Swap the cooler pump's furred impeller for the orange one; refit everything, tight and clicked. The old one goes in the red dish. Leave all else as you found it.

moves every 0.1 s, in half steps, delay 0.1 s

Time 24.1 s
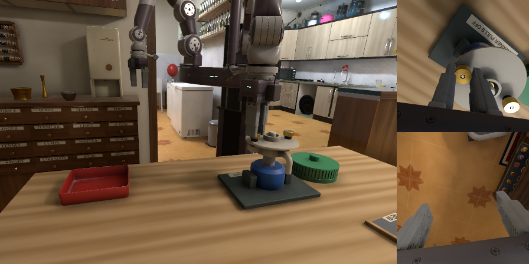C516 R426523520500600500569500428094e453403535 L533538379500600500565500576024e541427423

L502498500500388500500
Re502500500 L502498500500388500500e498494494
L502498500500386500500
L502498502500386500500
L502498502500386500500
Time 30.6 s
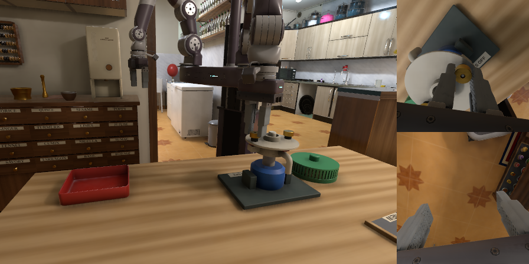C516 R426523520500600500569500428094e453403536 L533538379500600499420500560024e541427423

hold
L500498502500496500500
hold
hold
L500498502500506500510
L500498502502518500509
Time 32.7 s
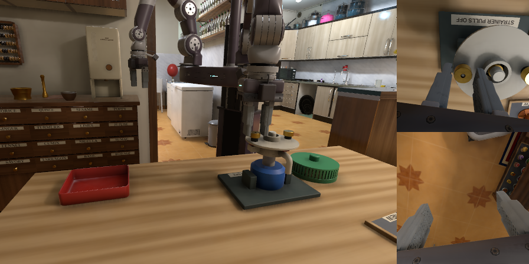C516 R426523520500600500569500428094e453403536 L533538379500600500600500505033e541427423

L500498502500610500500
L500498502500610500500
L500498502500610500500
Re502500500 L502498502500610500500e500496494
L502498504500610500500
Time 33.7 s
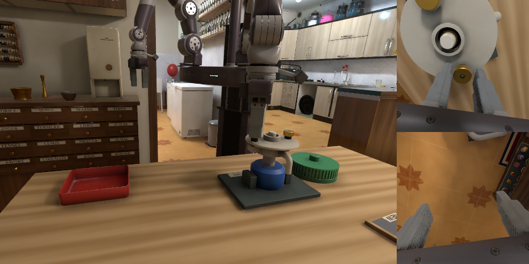C516 R426523520500600500569500428094e454403536 L533538379500600500466500406033e540426422

L502496502500508500500
L500496502498452500500
L500496502498412500500
L500496502500392500500
L502496502500390500500
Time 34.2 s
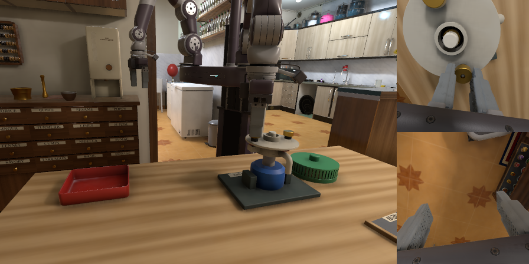C516 R426523519500600500569500428094e454403536 L533538379500600500481500402024e540426422

L502496502500390500500
L500496502498390500500
L500496502498390500500
L500496502500390500500
L500496502500390500500
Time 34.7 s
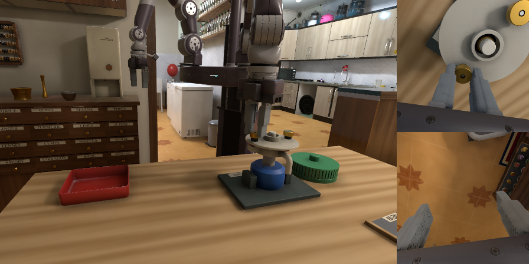C516 R426522519500600500569500428094e454403536 L533538379500600500578500438024e541426423

L500496502500392498500
L500496502500390498500
L500496502500390498500
L500496502500390500500
L500496502500390498500
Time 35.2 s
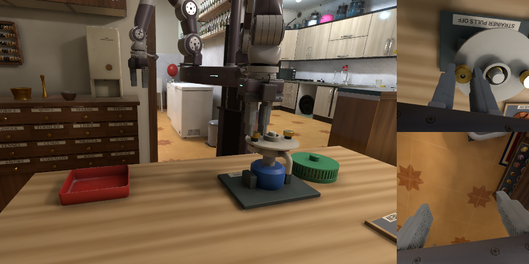C516 R426522520500600500569500428094e454403536 L533538379500600500595500531024e541427422

L500496502500390498500
L500496502500390500500
L500496502500390500500
L500496502500388500500
L500496502500390500500
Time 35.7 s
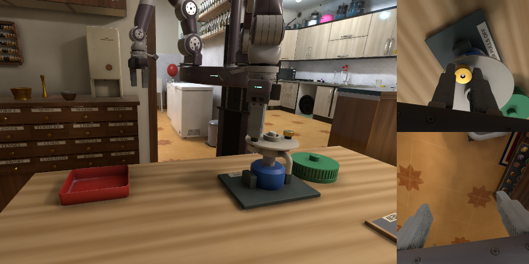C516 R426523520500600500569500428094e454403536 L533538379500600500526500597024e541427423

L500496502500390498500
L500496502500390498500
L500496502500390500500
L500496500498390500500
L500496500498398500500
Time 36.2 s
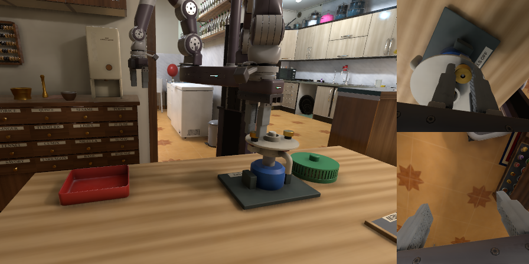C516 R426523519500600500569500428094e454403536 L533538379500600500433500574024e541427423

L500496500498434500500
hold
hold
hold
L500498500500506500510
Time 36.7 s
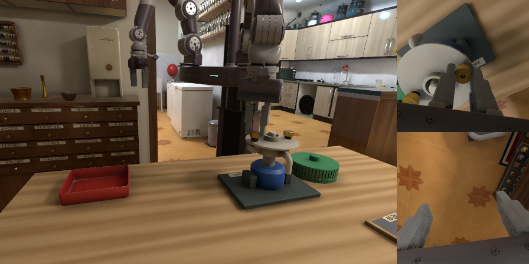C516 R426523520500600500569500428094e454403536 L533538379500600500410500543024e541427423

L500498500500518500509
L500498504500554500500
L500498504498588500500
L502498504498606500500
L502498502500610500500
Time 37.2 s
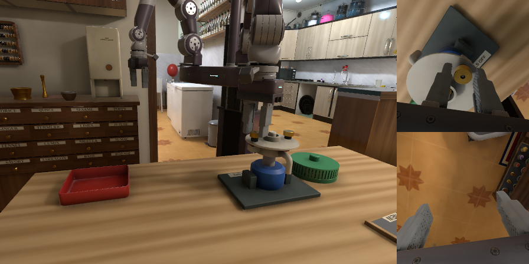C516 R426523519500600500569500428094e454403536 L533537379500600500438500578033e541427423

L500498502500610500500
L500498502500610500500
L500498504500608500500
L500498504500610500500
L500498502500610500500
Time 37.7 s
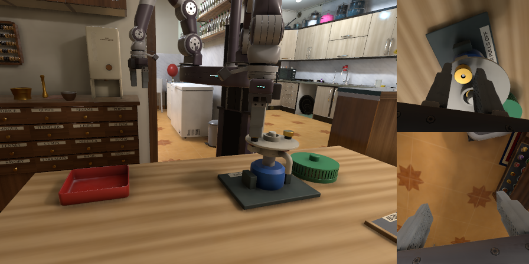C516 R426523519500600500569500428094e454403536 L533537379500600500531500595033e540426423

L502498502500610500500
L502498502502610500500
L500498502502610500500
L500498502500610502500
L500498504500610502500
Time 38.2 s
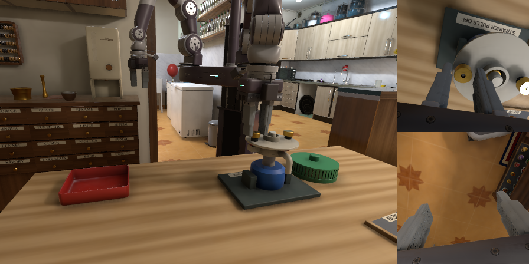C516 R426523520500600500569500428094e454403536 L533537378500600500597500525033e540427423

L502498504500610500500
L500498502500608500500
L500498502500610500500
L500498502500610500500
L500498502500610500500
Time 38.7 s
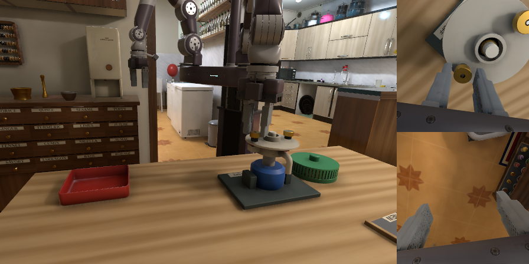C516 R426523520500600500569500428094e454403536 L533537379500600500574500433033e541427423

L500498502500610500500
L500498502500608500500
L502498502500610500500
L502498502500610502500
L500498504500602502467
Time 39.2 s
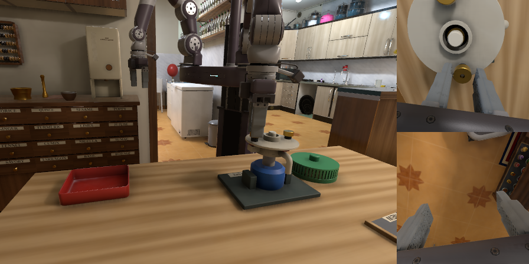C516 R426523520500600500569500428094e454403536 L533537379500600500484500401033e540427423

L500498504500560500500
L500498502498508500500
L500498502498452500500
L500496502500412500500
L500496502500394500500
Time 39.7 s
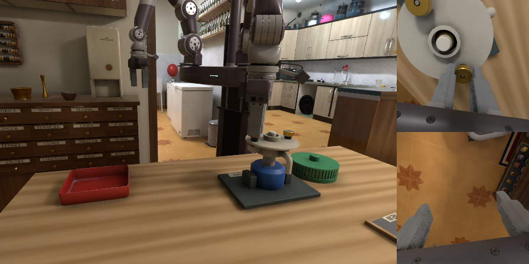C516 R426523520500600500569500428094e454403536 L533537379500600500471500404024e541427423

L500496502500390500500
L500496502500390500500
L500496502500390500500
L500496502500390500500
L500496502500390498500
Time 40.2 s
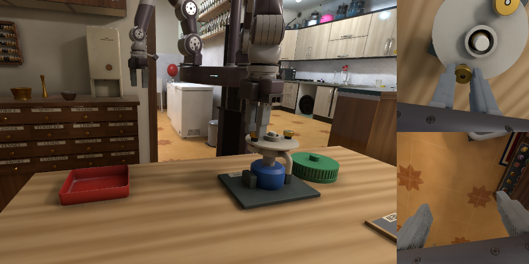C516 R426523520500600500569500428094e454403536 L533537379500600500564500423024e541427423

L500496502500390498500
L500496502500390500500
L500496502498390500500
L500496502500390498500
L500494502500390500500
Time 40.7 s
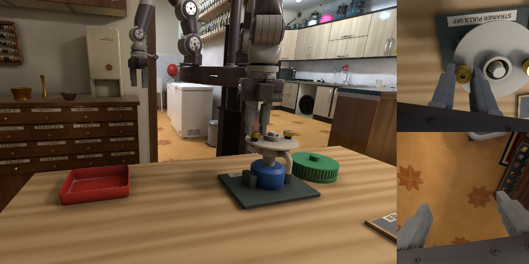C516 R426523520500600500569500428094e454403536 L533537379500600500599500512024e541427423

L500494502500390500500
L500494502500390498500
L500494502500390498500
L500494502500390500500
L500494502500390500500
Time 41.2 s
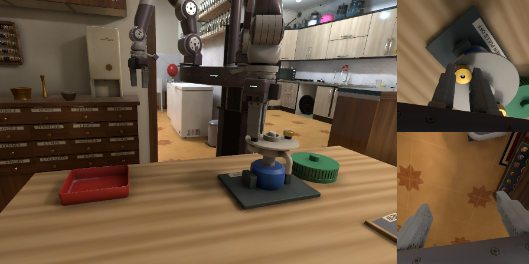C516 R426523519500600500569500428094e454403536 L533537379500600500544500590024e541427423

L500494502500392500500
L500494502500390500500
L500494502500390498500
L500494502500390498500
L500496502500390500500
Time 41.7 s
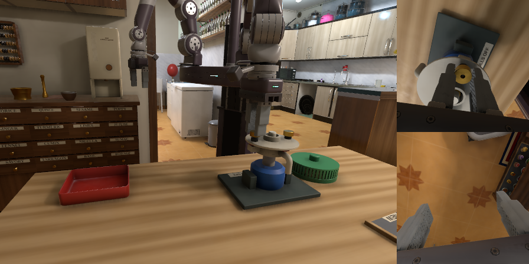C516 R426522520500600500569500428094e454403536 L533537379500600500449500586024e541427423

L502498502500396500500
L502498504500434500500
hold
hold
hold
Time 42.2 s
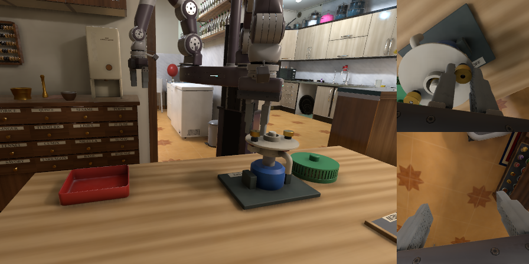C516 R426523520500600500569500428094e454403536 L533537379500600500410500543024e541426423

L500482502
L498468504500502500500
L491460513500520500500
L481462525500540500500
L470472542500560500500
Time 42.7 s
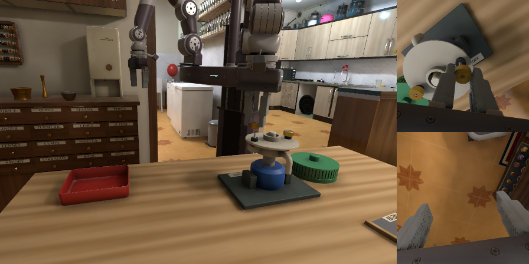C516 R426523519500600500569500428094e454403536 L532531380500600500414500552024e541423426

L461488554500572500500
L455498559500582500500
L453502559502588500500
L455508557502590500500
L457518555502594502500
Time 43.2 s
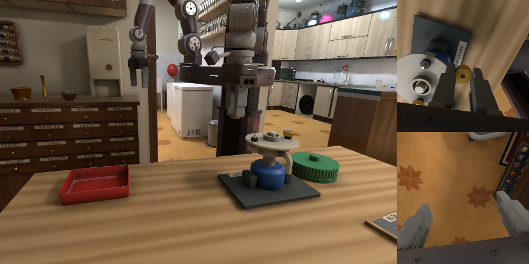C516 R426523520500600500569500428094e454403536 L521529394501600500468501595024e535417434

L463532550502596502500
L468544544500598502500
L476554533500598502500
L483562525500598500500
L491568515500596500500
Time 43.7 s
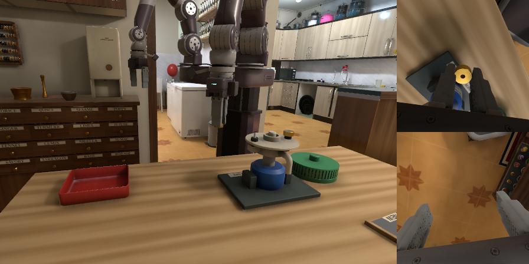C516 R426523520500600500569500428094e454403536 L512540404500600500552500585024e527420435

L496570506500594502500
L500572504500592502500
L502570500500588500500
L502570500500582500500
L502568502500576500500
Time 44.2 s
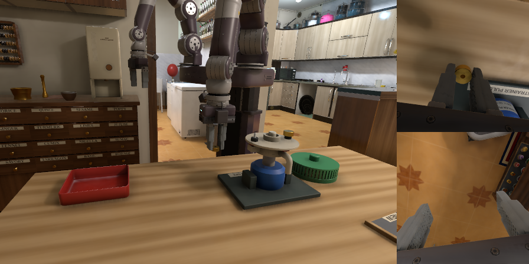C516 R426523520500600500569500428094e454403536 L511559405501600500598499519024e522435428

L500564502498558502500
L500558502498540502500
L502544502498520500500
L502526502500508500500
L502510502
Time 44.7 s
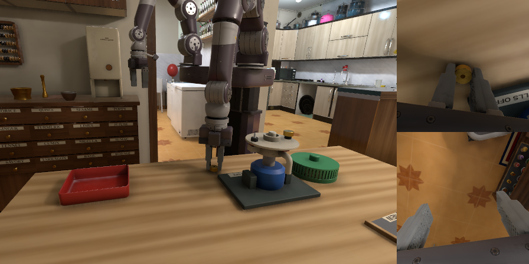C516 R426523520500600500569500428094e454403536 L511575405500600500598500480024e520449423

hold
hold
hold
L502500500
hold
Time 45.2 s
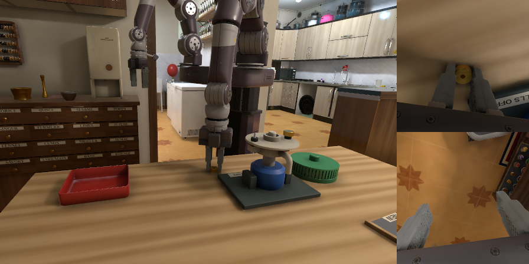C516 R426523520500600500569500428094e453403536 L511575406500600500598500479024e520450422

hold
hold
L502498500500500500500
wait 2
L500498502
L500498502500500500510
hold
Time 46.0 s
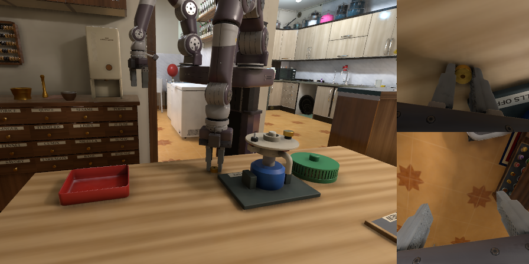C516 R426523520500600500569500428094e454403536 L511575405500600500598500479024e520450422

hold
hold
hold
L500488502
L500472502498498500500
L500448502498514500500
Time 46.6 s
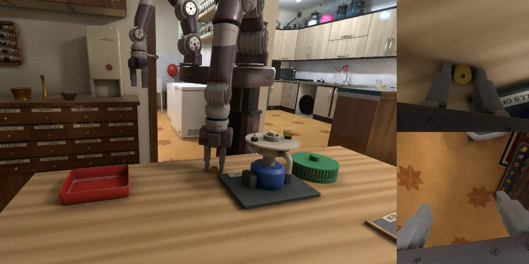C516 R426523520500600500569500428094e454403536 L511574405500600500598500479034e520450422

L502424502500540500500
L502408502502560500500
L500404502502570500500
L504402500500576500500
L510402497500582500500
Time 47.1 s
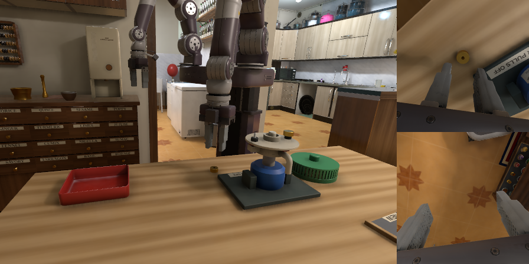C516 R426523520500600500569500428094e454403536 L511555406500600500584500445034e523433429

L524408491502586500500
L539418484502588500500
L561436477502590500500
L576456470500592498500
L586474465500592498500
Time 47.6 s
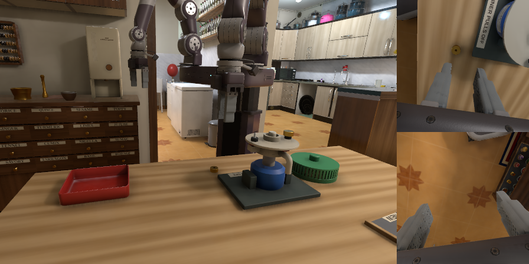C516 R426523520500600500569500428094e453403536 L519533402499600500522500402034e533416436

L590488463500592500500
L592498463500590500500
L592500463500588498500
L590498463498584498500
L588498465498580498500
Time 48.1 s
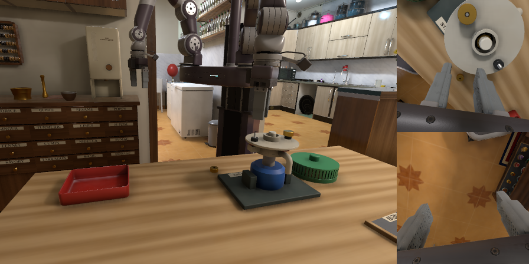C516 R426523520500600500569500428094e453403536 L542530392499600500445500417034e546416433

L573504474500574500500
L545512483500566498500
L524512493498546498500
L510506497498524498500
hold
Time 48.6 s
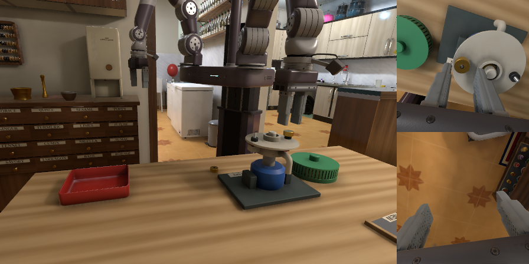C516 R426522519500600500569500428094e453403536 L557532386500600500407500463034e554420429

L500498502500502500500
hold
hold
L500512502
L500524502
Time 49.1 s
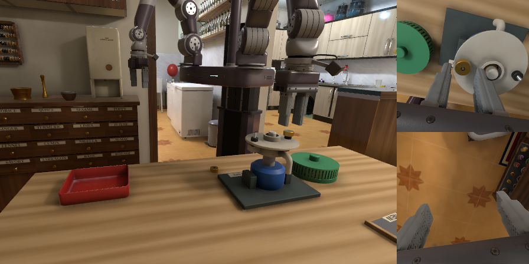C516 R426523520500600500569500428094e453403536 L557532386500600500406500467034e555420429

L500528504
L500520502
L500510502
hold
hold
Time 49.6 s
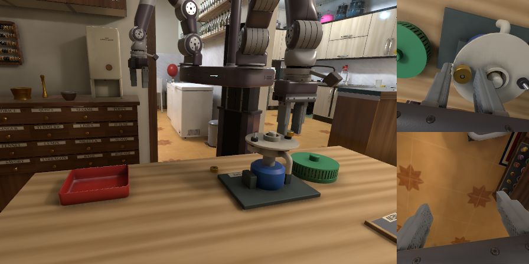C516 R426523519500600500569500428094e453403536 L557538386500600500406500467034e555424426

hold
L500498504500500500466
hold
L500498502
hold
L500498502498476500500
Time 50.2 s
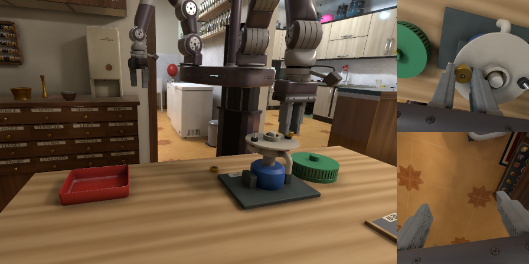C516 R426523519500600500569500428094e453403536 L557538386500600500406500467024e555424426

L500498502498432500500
L500498502500398500500
L500498502500388500500
L500498502500386500500
L500498502500386500500
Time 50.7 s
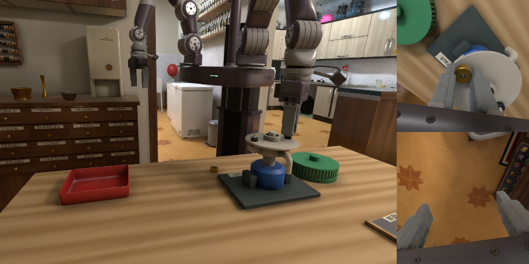C516 R426523520500600500569500428094e453403536 L557538386500600500451500413024e555423426

L500498502500386500500
L500498502500388500500
L500498502500388500500
L500498502500388500500
L500498502500386500500
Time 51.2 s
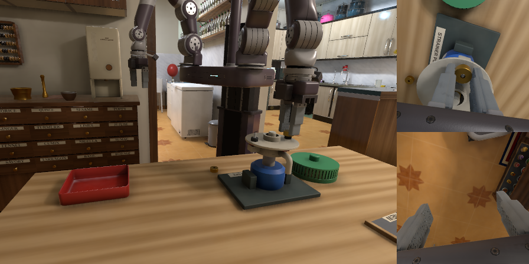C516 R426523520500600500569500428094e453403536 L557538386500600500549500413024e555424426

L500498502500386500500
L500498502500386500500
L500498502500388500500
L500498502500388500500
L500498502500386500500
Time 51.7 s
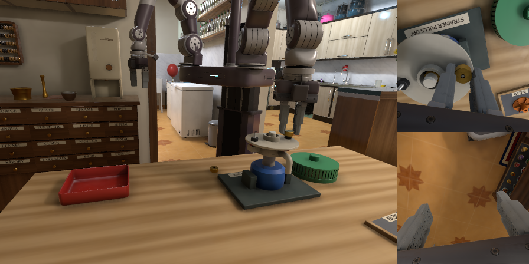C516 R426523520500600500569500428094e453403536 L557538386500600500600500496024e555423426

L500498502500386500500
L500498502500388500500
L500498502500388500500
L500498502500386500500
L500498502502386500500
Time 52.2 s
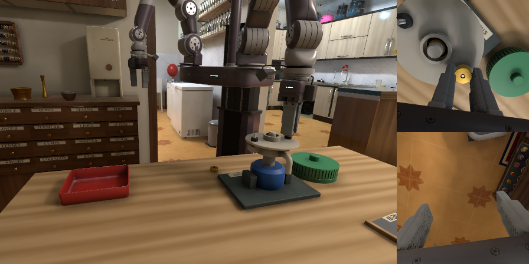C516 R426523520500600500569500428094e453403536 L557538386500600499555501583024e555423426

L500498502502388500500
L500498502500388500500
L500498502500386500500
L500498502500386500500
L500498502500386500500
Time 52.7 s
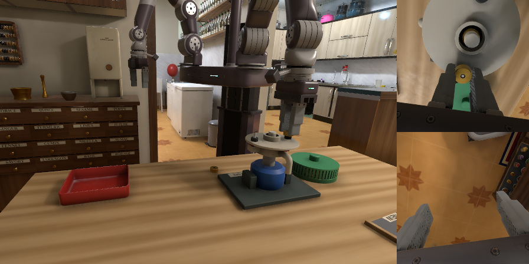C516 R426523520500600500569500428094e453403536 L557538386500600499458500591024e555423426

L500498502502386500500
L500498502502386500500
L500498502500412500500
L500498502500456500500
hold
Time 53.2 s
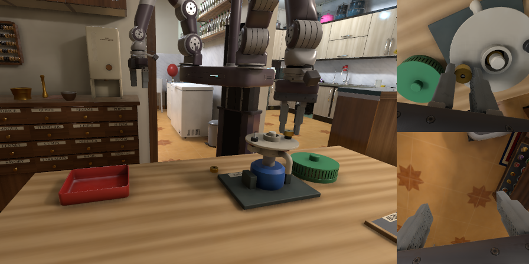C516 R426523520500600500569500428094e453403536 L557538386500600500403500523024e555423426

L500498502500498500500
hold
hold
L500498502500506500510
L500498502500518500509
